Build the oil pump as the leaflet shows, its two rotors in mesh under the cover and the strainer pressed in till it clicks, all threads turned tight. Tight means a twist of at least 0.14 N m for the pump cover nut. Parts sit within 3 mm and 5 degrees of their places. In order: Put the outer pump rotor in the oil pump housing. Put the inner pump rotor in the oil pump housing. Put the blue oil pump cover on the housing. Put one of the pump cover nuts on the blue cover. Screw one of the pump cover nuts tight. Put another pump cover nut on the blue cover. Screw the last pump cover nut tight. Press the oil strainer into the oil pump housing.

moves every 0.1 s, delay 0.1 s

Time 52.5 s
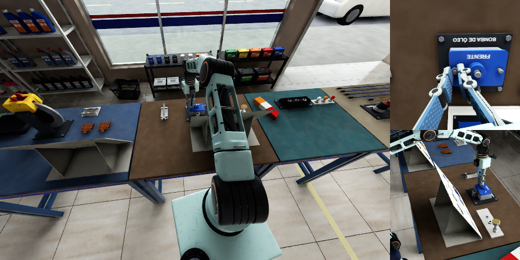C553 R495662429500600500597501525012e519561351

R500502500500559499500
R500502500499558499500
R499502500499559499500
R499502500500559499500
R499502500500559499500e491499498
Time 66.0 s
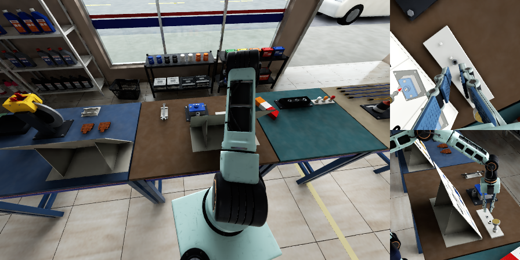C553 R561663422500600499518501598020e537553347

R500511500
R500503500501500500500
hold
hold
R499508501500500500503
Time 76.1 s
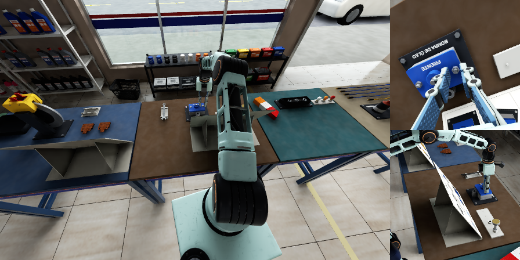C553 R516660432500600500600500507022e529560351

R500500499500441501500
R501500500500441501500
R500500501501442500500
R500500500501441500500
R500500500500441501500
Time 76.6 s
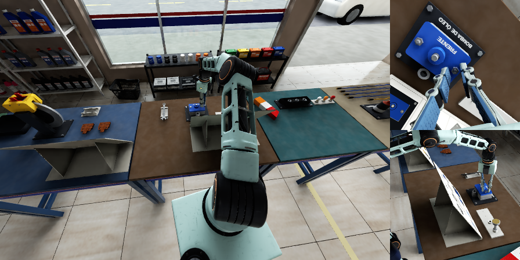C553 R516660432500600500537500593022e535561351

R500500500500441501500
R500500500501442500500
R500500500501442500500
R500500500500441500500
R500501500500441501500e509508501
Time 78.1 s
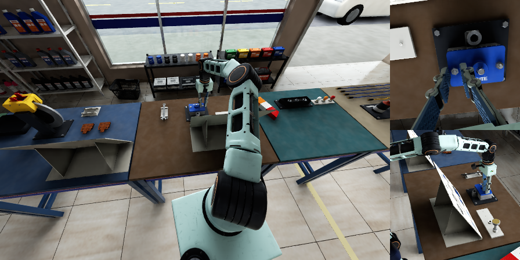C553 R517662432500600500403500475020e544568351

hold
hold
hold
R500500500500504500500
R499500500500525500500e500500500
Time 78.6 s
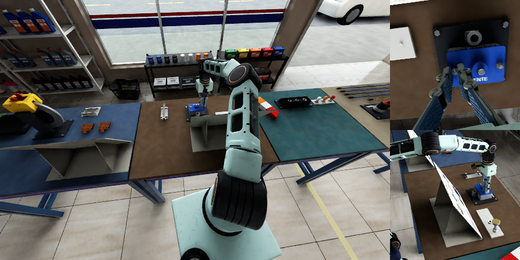C553 R517662432500600500403500475012e544568351

R499500500500547500500
R499500500499557500500
R499500500499559500500
R499500500499559499500
R499500500499559499500
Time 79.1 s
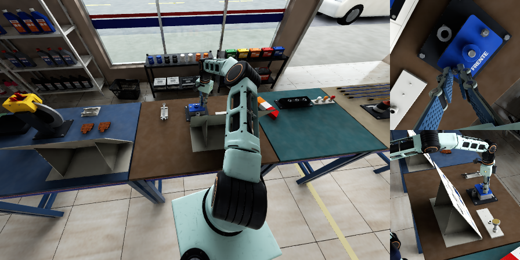C553 R517662432500600500422500562012e542566351

R499500500499558499500
R499500500499558499500e492497500
R499501500500559499500
R499501500500559500500
R499501500499559500500
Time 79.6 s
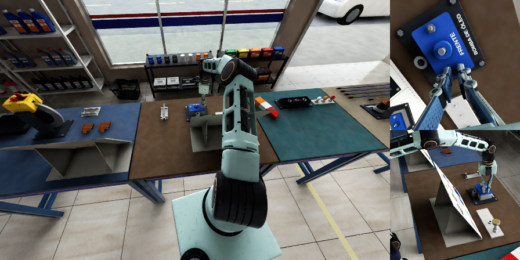C553 R517662432500600500522500598012e537563351

R499501500499559500500
R499501500499559499500
R499501500499558499500
R499501500500558499500e492498500
R499501500500559499500
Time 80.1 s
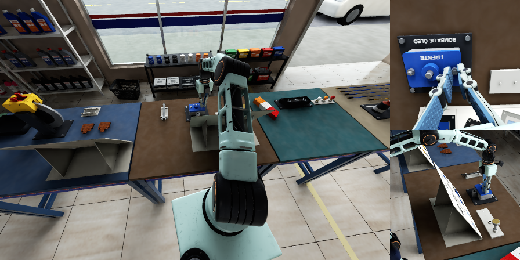C553 R517662432500600500597500523012e531561351

R499501501500559500500
R499501501500559500500
R499502501499559500500
R499502501499559499500
R499502500500559499500
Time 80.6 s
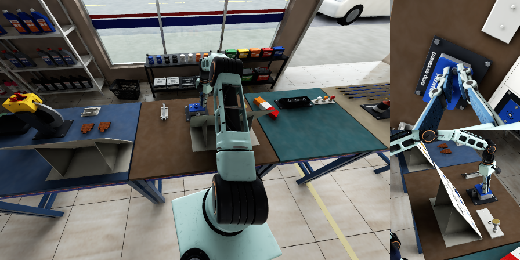C553 R516662432499600500562500422012e526560351

R499502500500559499500
R499502500500560499500
R499502500500559499500
R499502500499559499500e492502500
R499502500499558499500
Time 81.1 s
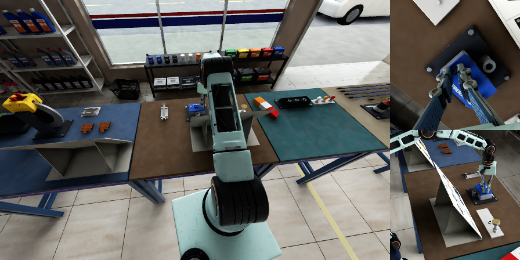C553 R516662432500600500457500410012e519559351

R499502500500559499500
R499502500500554499500
R499502500500534499500
hold
R499502500500501500500
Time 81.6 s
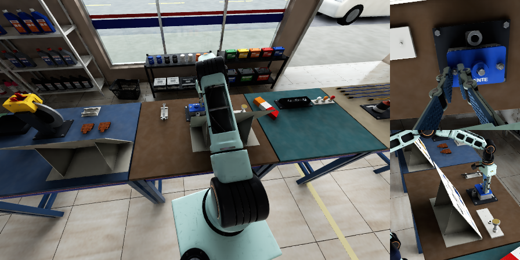C553 R516662432500600500403500474012e514560350

hold
R499502500499499500510
hold
hold
hold
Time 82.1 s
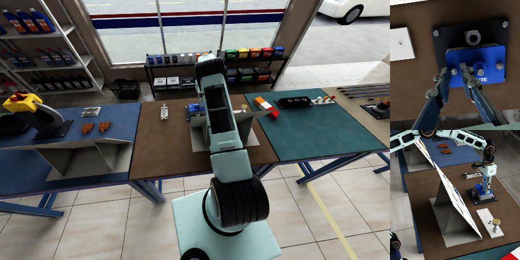C553 R516662432500600500403500474022e514561350

R502500500500496500500
R501498500500475501500
R500496500501453501500
R500495500501444501500
R500497500500442500500
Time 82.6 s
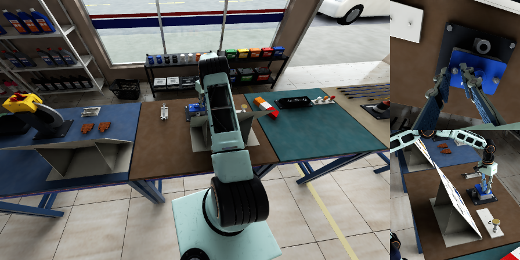C553 R516661432500600500426500433022e516560350

R500498500500440500500
R500499500500440501500
R500499500500441501500
R501500500500442501500
R500500500500441501500e515502501
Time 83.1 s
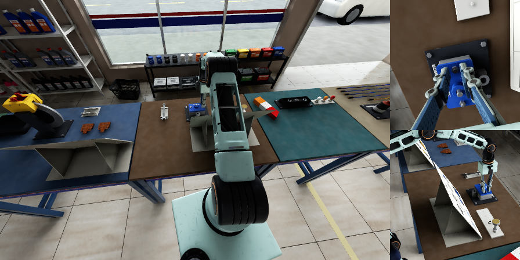C553 R516660432500600500529500404022e522559350

R500500500500441501500
R500500500501441500500
R500501500501442500500
R500500500500440501500
R501500500500441501500
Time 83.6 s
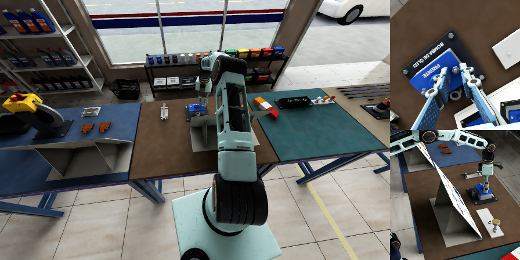C553 R516661432500600500599500484022e528559351

R500500500500441501500
R499500499500441500500
R500500500501442500500
R500500500501441501500
R500499500500441501500e512507501
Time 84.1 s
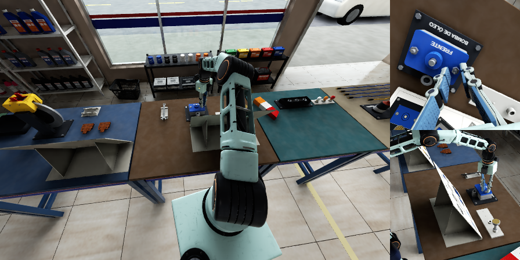C553 R517661432500600500557500582022e534561351

R500500500500441500500
R500500500501441500500
R500500500501441500500
R500500500500442501500
R501500500500442501500
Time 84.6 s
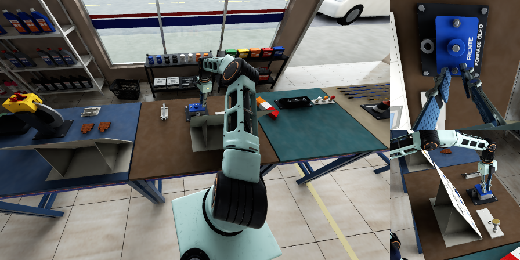C553 R516660432500600500441500581022e540564351

R500501500501441500500
R500502500501441500500
R500504500500441500500e509511501
R500505500500446501500
R500503500500466501500
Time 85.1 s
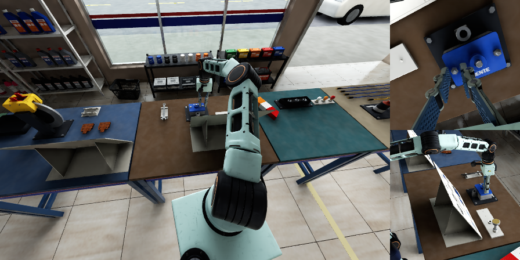C553 R516662431500600500400500494022e543568351

R500501500501488500500
hold
R500500500500500500500
R500500500
hold
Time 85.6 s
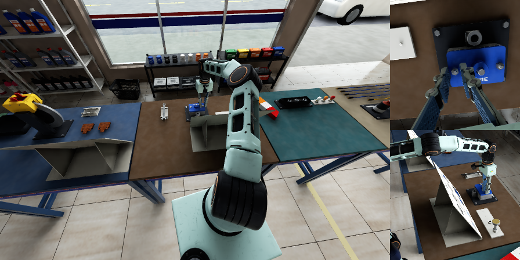C553 R517662432500600500403500474022e545569351

R500500500500500500478
hold
hold
hold
hold
hold
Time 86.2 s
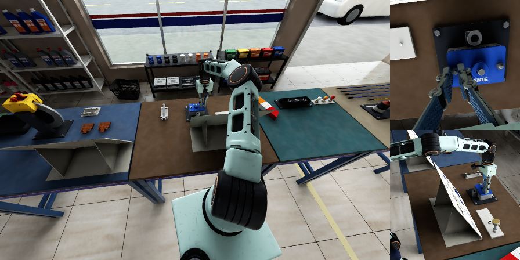C553 R517662432500600500403500474013e545569351

R500500500500504500500
R499500500500525500500
R499500500499548500500
R499500500499557500500
R499500500499559499500
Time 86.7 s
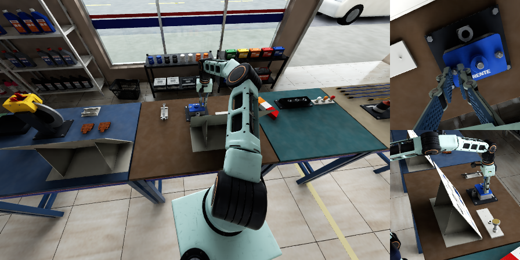C553 R517662432500600500401500511012e543568351

R499500500499559499500
R499500500500558499500e495496500
R499500500500559499500
R499501500499558500500
R499501500499559500500
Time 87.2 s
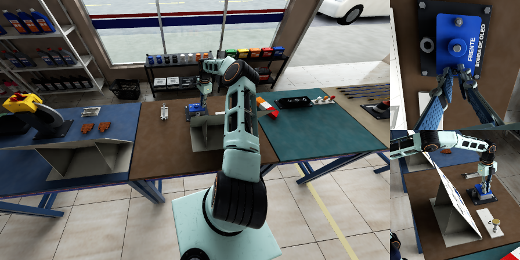C553 R517662432500600500467500594012e539565351

R499501500499559500500
R499501500499558499500
R499501500499559499500
R499501500499559499500
R499501500500559500500
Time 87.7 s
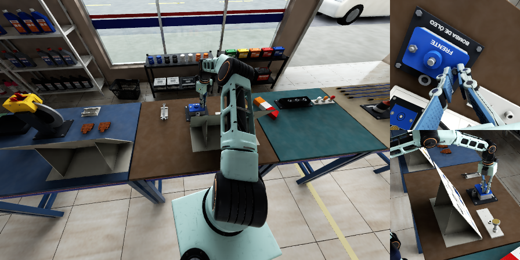C553 R517662432500600500578500563012e533562351

R499501500500559499500
R499501500499559499500
R499501501499558500500e492500500
R499502500500559499500
R499502500500559499500
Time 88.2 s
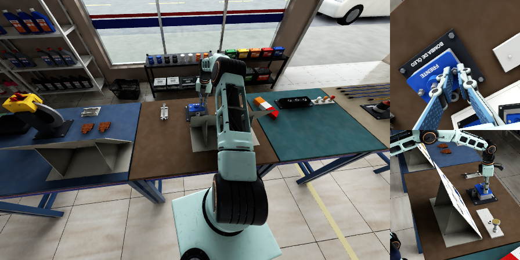C553 R516662432500600500595500467012e528561351

R499502500500559499500
R499502500500558499500
R499502500499558499500
R499502500499559500500
R499502500500558499500e492501500
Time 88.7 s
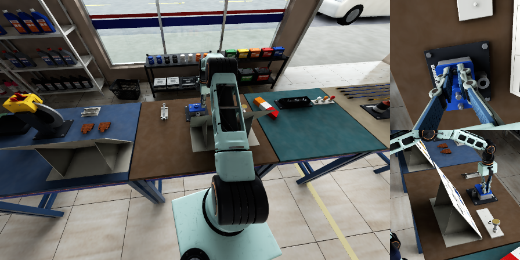C553 R516662432500600500511500401012e522560351

R499502500500558499500
R500502500500559499500
R499502500500559499500
R499502500500555499500
R499502500500534500500
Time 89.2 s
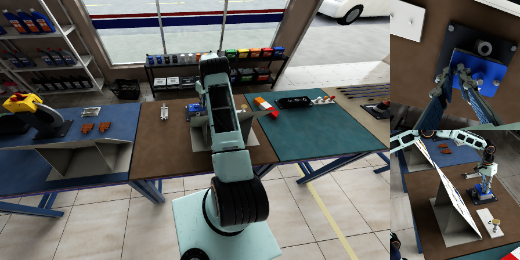C553 R516662432500600500415500447012e516560351

R499502500500511500500
hold
hold
R499502500499500500510
hold
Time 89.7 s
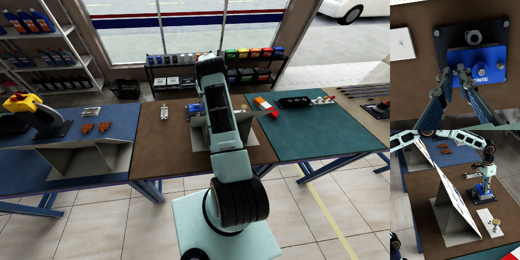C553 R516662432500600500403500475012e514560350

R500502500500499500500
hold
R501500500500486500500
R501498500500462500500
R501497500500447501500
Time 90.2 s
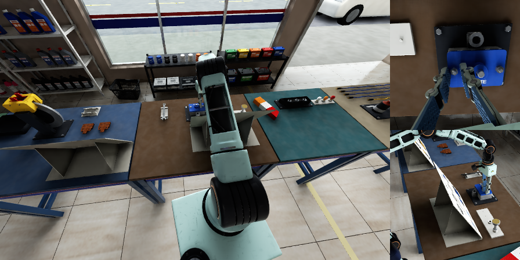C553 R516662432500600500409500459022e515560350

R501496500500442501500
R500497500500442500500
R500498500500442500500
R500499500500441501500
R500500500500442501500
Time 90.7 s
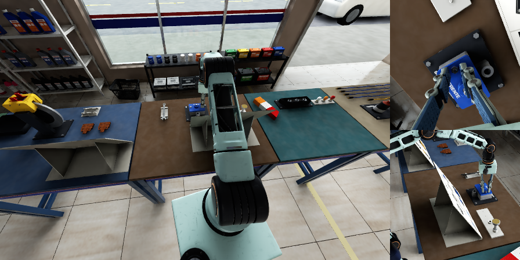C553 R516661432500600500496500400022e520559350

R500500500500441501500e515501501
R500500500500442501500
R501500500500442501500
R499501500500442501500
R499500500501441501500
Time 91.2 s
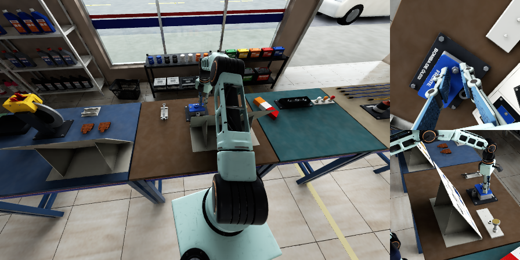C553 R516661432500600500588500452022e527560351

R500500500501440501500
R501500500500442500500
R500500500500443500500
R500500500500441501500
R500499499500440501500
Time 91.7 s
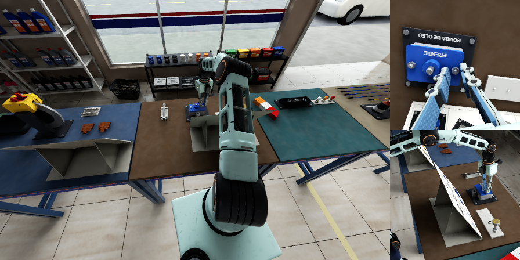C553 R516661432500600500581500559022e532561351

R500500500501441500500e512504500
R500500500501442500500
R500500500500441501500
R500500500500442501500
R500500500501442501500
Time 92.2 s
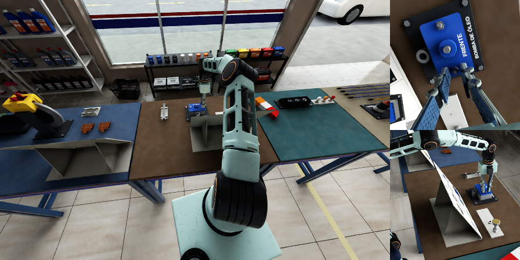C553 R516661432500600500482500598022e538563351

R500500500501441500500
R500500500501441500500
R500502500500440500500
R501503500500442500500
R500504500500442501500e509511501
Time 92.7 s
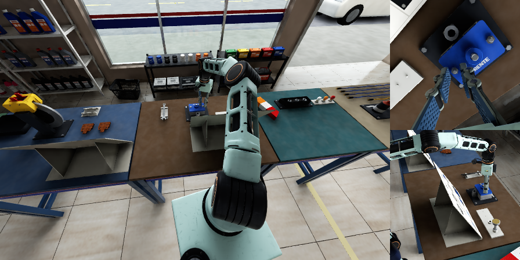C553 R517661432501600500403501526022e542566351

R500504500501454501500
R501502500501478500500
R500500500500495500500
R499500500
hold
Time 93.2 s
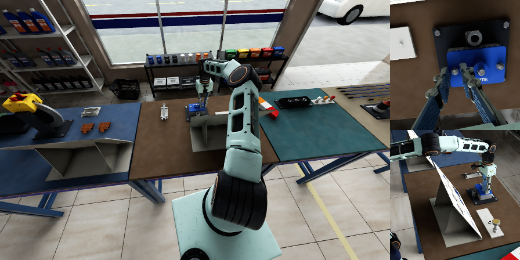C553 R517663432500600500403500474022e545569351

hold
R500500500500500500478
hold
hold
hold
hold
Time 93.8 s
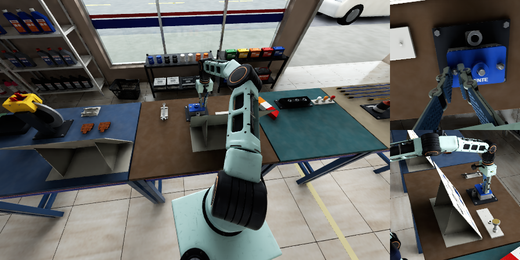C553 R517663432500600500403500474013e544569351

hold
R500500500500504500500
R499500500500525500500
R499500500500546500500
R499500500499555500500
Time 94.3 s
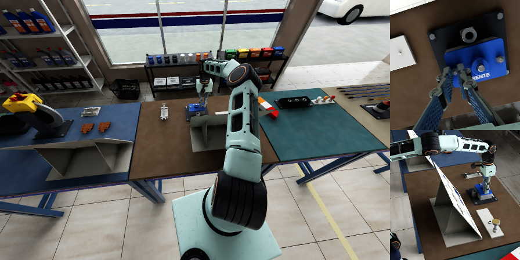C553 R517663432500600500400500500012e544568351

R499500500499557499500
R499500500499557499500e493496500
R499500500500557499500
R499501500500557500500
R499501500499557500500
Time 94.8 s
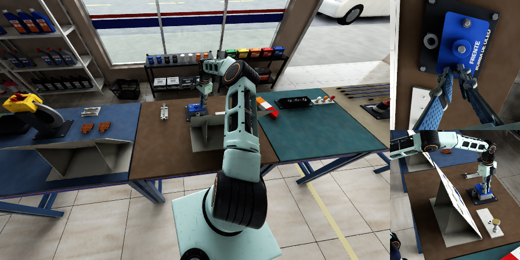C553 R517663432500600500463500593012e539565351

R499501500499557500500
R499501500499557499500
R499501500499557499500
R499501500499558500500e493498500
R499501500500557500500
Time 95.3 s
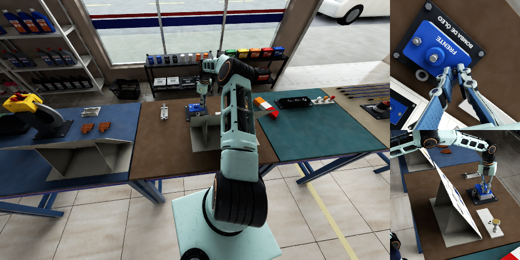C553 R517663432500600500557500582012e535563351

R499501500499556499500
R499501500499556499500
R499501500500557500500
R499502500500557500500
R499502500499557499500
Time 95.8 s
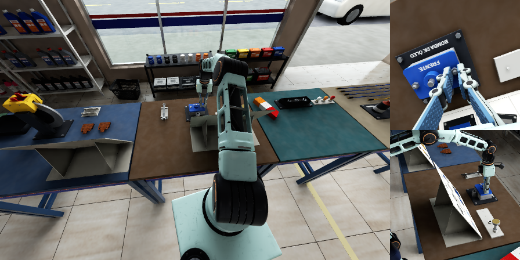C553 R516663432500600500597500477012e528560351

R499502500499556499500e492500499
R499502500500557499500
R499502500500557500500
R499502500500557500500
R499502500499557499500
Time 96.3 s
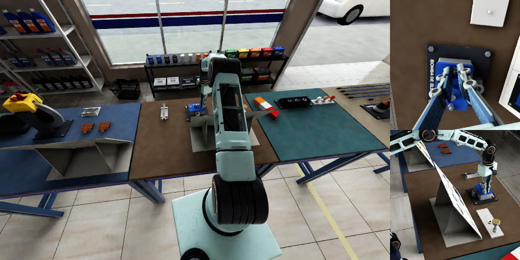C553 R516662432500600500536500407012e524560351

R499502500499556499500
R499502500500557499500
R499502500500557499500
R499502500499556499500
R499502500499554499500
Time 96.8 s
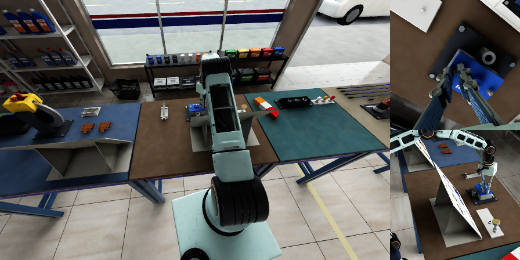C553 R516662432500600500434500425012e518560351

R499502500500542499500
R499502500500530499500e497500499
R499502500500524500500
R500502500500523500500
R500503499499522500500e485506499
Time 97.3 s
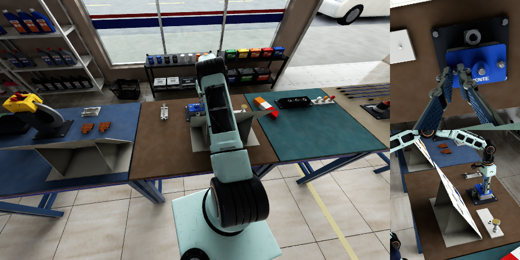C553 R516662432500600500401500487012e514561351

R501504499499519500500e472513499
R501504499499517499500e466519498
R503504499499516498500e463526496
R502503500500513498500e467528497
R501502501500507498500e481520498
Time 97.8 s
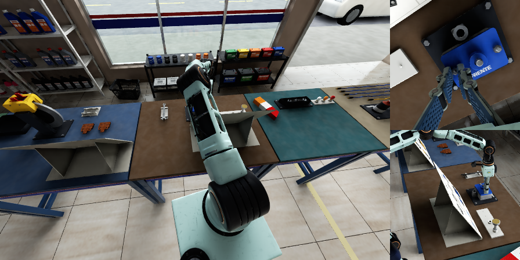C553 R516662432499600500401499517012e498570350

hold
hold
R502502500500501500510
R502502500500501500507
hold
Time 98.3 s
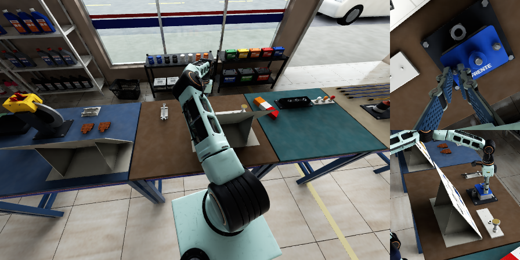C553 R516662432500600500402500519014e496572350

hold
hold
R501498500
R501493500
R501489500
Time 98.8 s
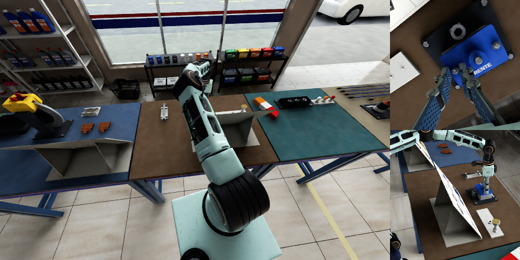C553 R516662432500600500402500520020e496572349

R501488500
R501492500
hold
hold
R502488500500498500540
